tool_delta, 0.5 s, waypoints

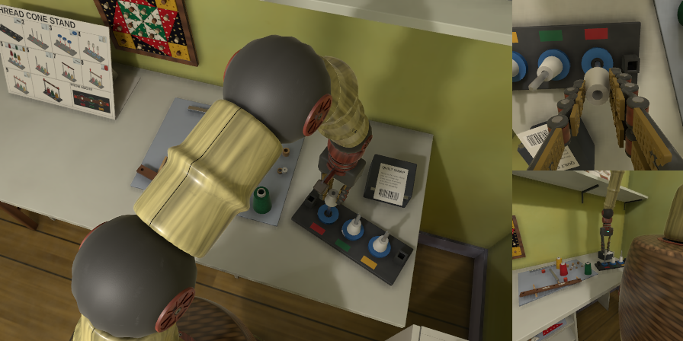R 152 956 460, 0 100 1, -80 0 60, 27. Base. Camera 1931, -4 87 49, 100 4 0

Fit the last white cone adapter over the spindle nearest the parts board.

R500500570500500500473 B500500500
